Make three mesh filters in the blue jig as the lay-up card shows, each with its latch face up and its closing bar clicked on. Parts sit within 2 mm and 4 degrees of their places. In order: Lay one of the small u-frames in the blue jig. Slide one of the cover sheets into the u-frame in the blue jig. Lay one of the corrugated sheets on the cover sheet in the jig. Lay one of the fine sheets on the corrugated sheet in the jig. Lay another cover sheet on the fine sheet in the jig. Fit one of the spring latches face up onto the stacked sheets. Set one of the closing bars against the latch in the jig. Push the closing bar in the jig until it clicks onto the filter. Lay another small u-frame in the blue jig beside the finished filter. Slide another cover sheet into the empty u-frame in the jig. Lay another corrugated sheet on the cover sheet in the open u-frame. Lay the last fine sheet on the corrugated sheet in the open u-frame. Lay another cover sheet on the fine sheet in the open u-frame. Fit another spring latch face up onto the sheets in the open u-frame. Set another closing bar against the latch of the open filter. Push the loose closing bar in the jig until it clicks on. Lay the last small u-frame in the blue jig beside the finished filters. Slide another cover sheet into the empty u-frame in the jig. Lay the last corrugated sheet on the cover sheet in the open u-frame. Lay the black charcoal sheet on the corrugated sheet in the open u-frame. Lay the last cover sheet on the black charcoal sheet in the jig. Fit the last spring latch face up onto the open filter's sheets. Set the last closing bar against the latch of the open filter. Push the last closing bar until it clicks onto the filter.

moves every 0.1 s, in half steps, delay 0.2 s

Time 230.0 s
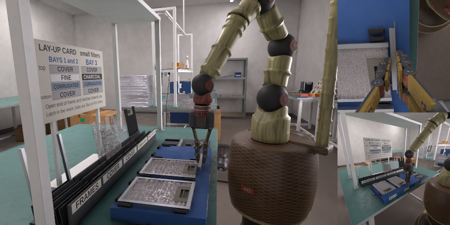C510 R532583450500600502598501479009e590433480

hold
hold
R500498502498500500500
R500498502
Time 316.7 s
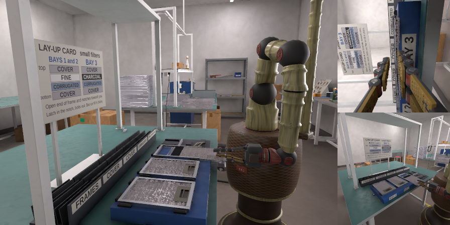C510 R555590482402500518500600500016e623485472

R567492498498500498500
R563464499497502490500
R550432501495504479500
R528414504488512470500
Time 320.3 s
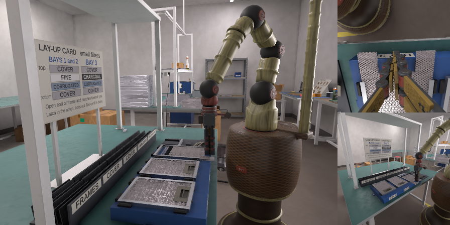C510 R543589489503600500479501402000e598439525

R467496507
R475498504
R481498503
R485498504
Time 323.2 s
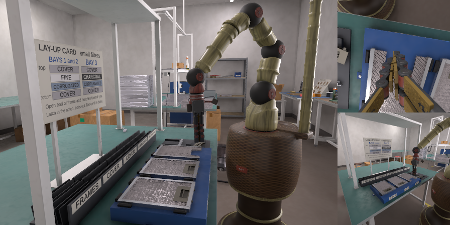C510 R534576498510599494517493402000e598435530

R501498551486428486500
R500498553488430488509
R499504559490436488500
R499508564489444490500
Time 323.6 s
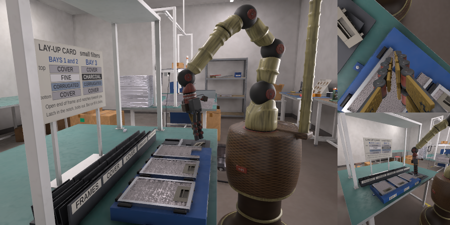C510 R534576507522597492557480420009e592437533

R497518574493462493500
R499524579498480498500
R499522563
R500512542
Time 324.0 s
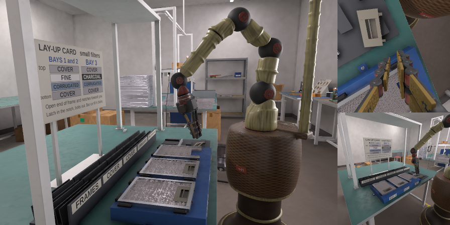C510 R534579522531595494579471446013e585439536

R499504520
R501500506
hold
hold
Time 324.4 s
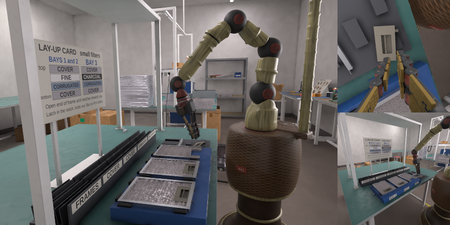C510 R533582529531595495579471447013e584440538

hold
hold
R502496498
R504496499
hold
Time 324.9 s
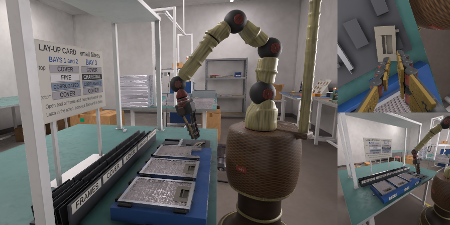C510 R533582529531595495579471446013e584440538

hold
hold
R509506507
R518516515498500502500
R525524520
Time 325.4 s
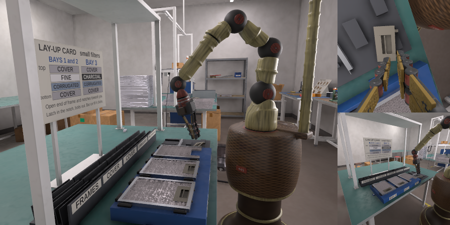C510 R534582529531595495580472446013e584440538

R529524522497500504500
R522522515
R515518508
R510518501
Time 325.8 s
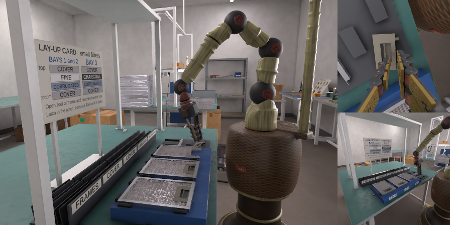C510 R539588534529595493580472447013e586441540

R508516499
R508514499
R508512499
R506508501
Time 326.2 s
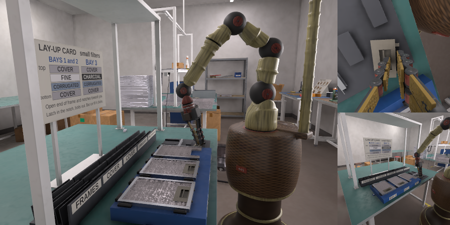C510 R540592534529595494580472447013e584442540

hold
R502498500
R502498500500500500487
hold
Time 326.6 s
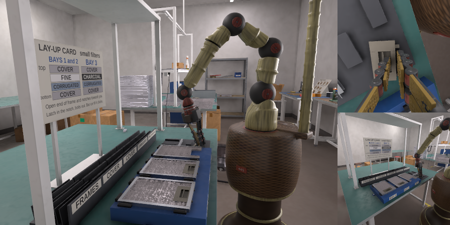C510 R541593534529595494580472447013e583443540

hold
hold
hold
hold
hold
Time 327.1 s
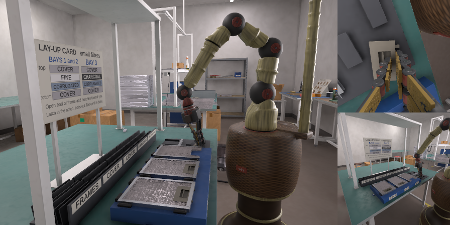C510 R541593534529595494580472447008e583443540

hold
hold
hold
hold
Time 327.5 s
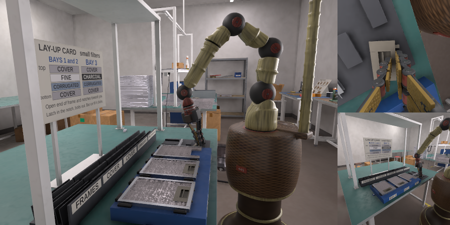C510 R541593534529595494580472447007e583443540

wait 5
R502482500
R502462498
R499440494
R496430485
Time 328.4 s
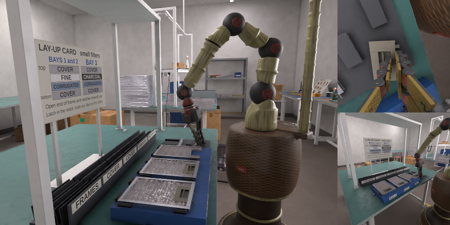C510 R541591534529595494580472447007e586441540

R478444454
R461468420500496500500
R463490395499488506500
R479498392498478516500
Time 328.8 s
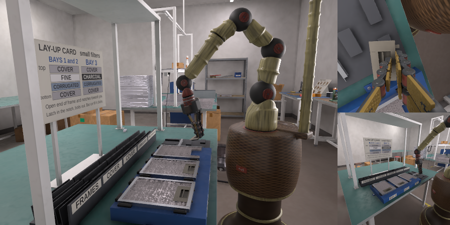C510 R536579525529596495581473448007e589438537

R511498413498468526500
R536496435498462530500
R549500442496462530500
R551508441497466524500
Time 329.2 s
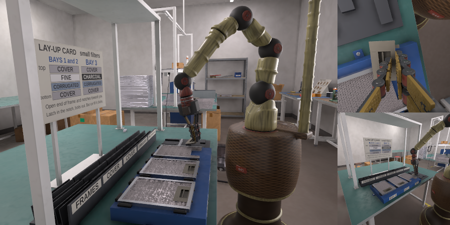C510 R535579507517598500591484463007e596436531

R549516441500476516500
R545520444499486508500
R534518459497494504500
R524512473
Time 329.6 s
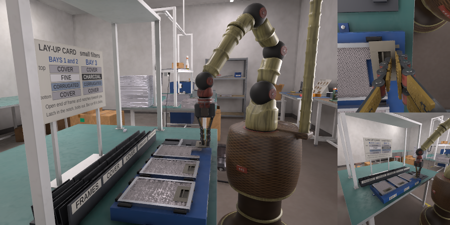C510 R546582493501600502599500484007e605435529

R514504488
hold
hold
hold
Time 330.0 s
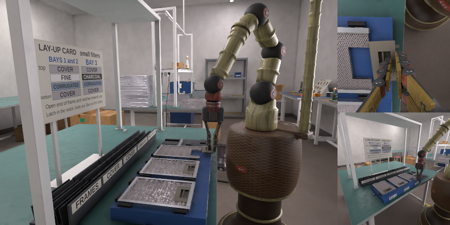C510 R549584489500600501599500485007e606436528

hold
R500498502
R499498504
hold
hold
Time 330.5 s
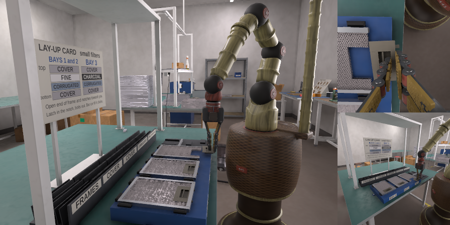C510 R549584489500600500599500485007e605436528

hold
R500500500500498500500
R498502498498494498500
R497504495499492496500
R495504495500492498500
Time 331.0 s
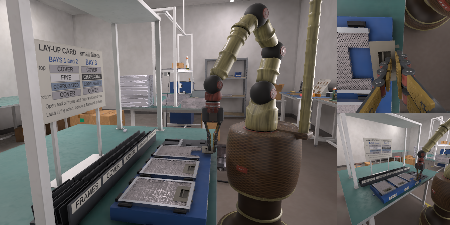C510 R549585489502600500599498487007e605436528

R493502495
R492502497
R492500499
R490500501
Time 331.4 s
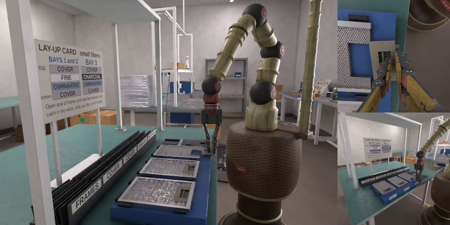C510 R547586488502600501599498490007e602437526

R488498500
R490500503
R493500503
R497502506
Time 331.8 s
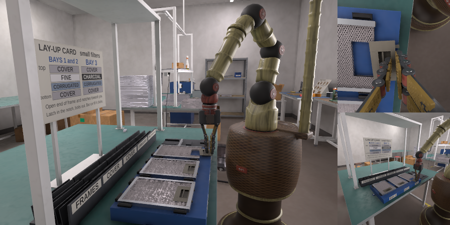C510 R545587487502600500599498490007e600437525

R499500508
R499498508
R495496505
R492496503
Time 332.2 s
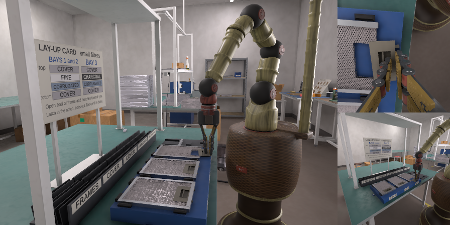C510 R544587488502600500599498490007e600438525

R490498503500504500500
R490498503500508500500
R488496500500508500500
R488496500500508500500
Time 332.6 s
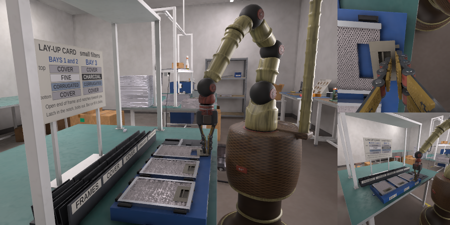C510 R542587489502600501599498487007e598438525

R488498500500508500500
R490498503500506500500
R490498503500506502500
R490496503498506502500
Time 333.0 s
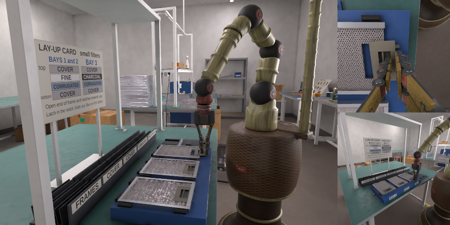C510 R539587488502600501598498482007e597438524

R490496503
R490496503500502500500
R490498503
R489498504
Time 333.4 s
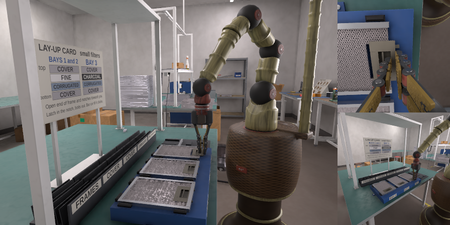C510 R537587489502600500598498479007e595439524

R489500504
R491500505
hold
hold
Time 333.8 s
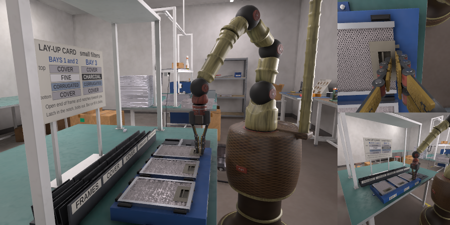C510 R535588489502600500598498479007e594439524

hold
hold
R504498501500500500510
R504498501500500500505
hold
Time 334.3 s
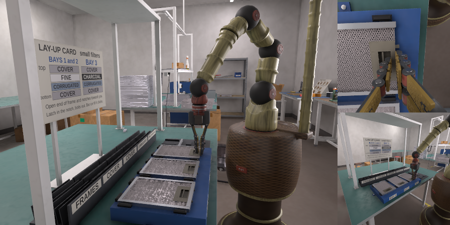C510 R535588489502600500598498479007e594439524

hold
hold
R500496502
hold
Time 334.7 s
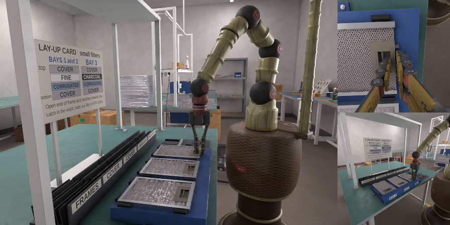C510 R535588489502600500598498479012e594439524

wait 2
R502488502
R502478502
R502466502
R502458502500502500500
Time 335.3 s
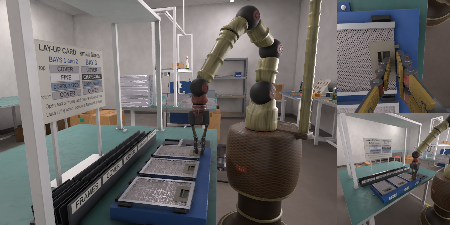C510 R535586489502600500598498479012e595438524

R499440506500508500500
R496430512500516500503
R493446523500530500500
R491474533500546500505
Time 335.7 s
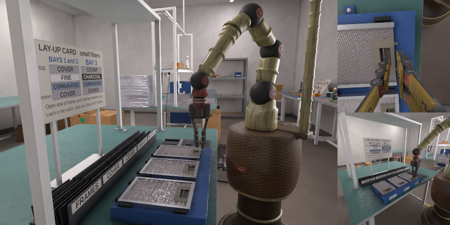C510 R535574490501600500596499473012e602434528

R488494543500560498500
R485498548500570500508
R484498554502576500500e500504512
R484496556502582500504e500504512
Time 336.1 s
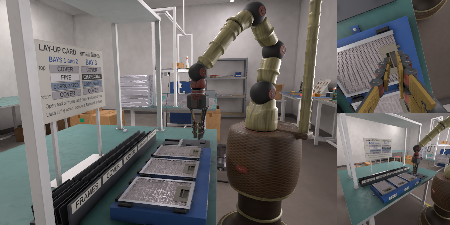C510 R533571497502600499582498442015e603433531

R483496558502584500500e496502512
R481496558502584502500e494498511
R482498556502584500500e493500509
R484498552502584500503e493502509
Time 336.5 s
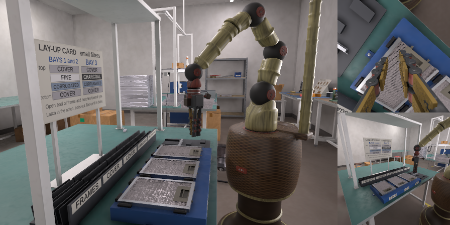C510 R528571510501600499527499404022e604433534

R487498549502586500500e493502507
R487498545502586502500e493500507
R488498541502584500500e491502507
R491498537500584500500e491502505
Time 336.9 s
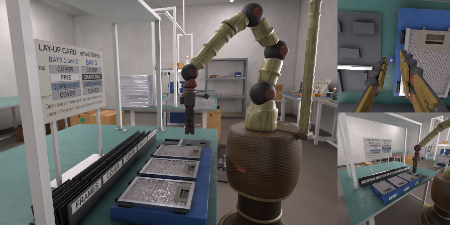C510 R526571520501600500473500404025e603433536

R491496533500584500500e493502505
R491496531500584500500e493500505
R493498531500584500500e491502505
R493498531502584500500e491502505
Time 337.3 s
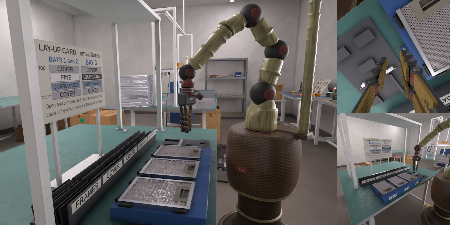C510 R523571528500600499417500444025e602433538

R494496529502578500500e491502505
R492500529500570500500e489502504
R488514543500560500500
R484532556500546500500
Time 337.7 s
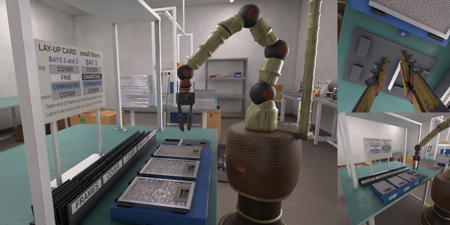C510 R521571533500600500400500492025e600434539

R481542562502528500500
R483544560502512502500
R487534547
R493522531
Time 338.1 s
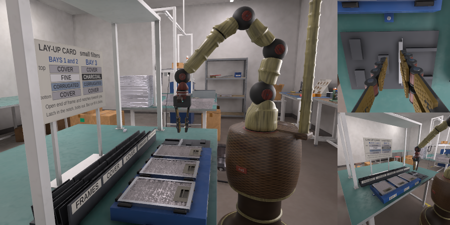C510 R517580546501600500402501521025e592437542

R498508514
R501502504
hold
hold
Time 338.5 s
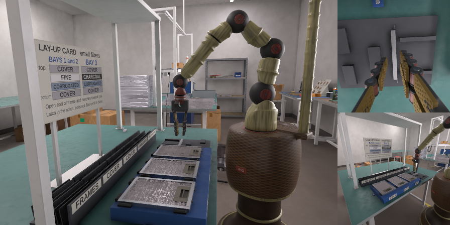C510 R516583551500600500402500521025e589439544

hold
hold
R505496497
hold
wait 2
